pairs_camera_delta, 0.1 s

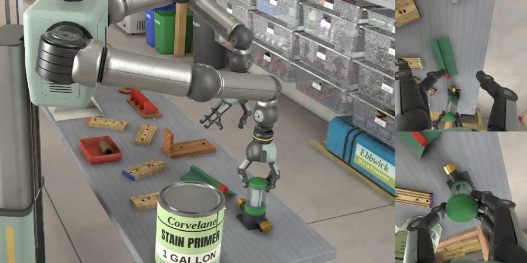R 184 160 1876, -7 91 41, 100 5 6, 52, tips 0 -34 144, 23 27 145, 0 36 147, -23 29 146. L 115 -23 2099, -12 91 40, 92 -5 39, 59, tips 0 39 145, 23 -100 132, 0 -37 146, -23 -102 129. Base. Camera 1901, 6 -91 -41

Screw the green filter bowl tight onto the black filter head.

R: position x=+0 y=+0 z=+0 rotation rx=+0.2 ry=-4.6 rz=-1.8 grip=-15 thumb thumb_x=+0 thumb_y=+34 thumb_z=-12 index index_x=+0 index_y=-13 index_z=-4 middle middle_x=+0 middle_y=-26 middle_z=-6 ring ring_x=+0 ring_y=-17 ring_z=-5 | L: position x=+0 y=+0 z=+0 grip=+1 thumb thumb_x=+0 thumb_y=+0 thumb_z=+0 index index_x=+0 index_y=-3 index_z=-3 middle middle_x=+0 middle_y=+0 middle_z=+0 ring ring_x=+0 ring_y=+0 ring_z=+0 | base forward=+0 left=+0 turn_left=+0.0
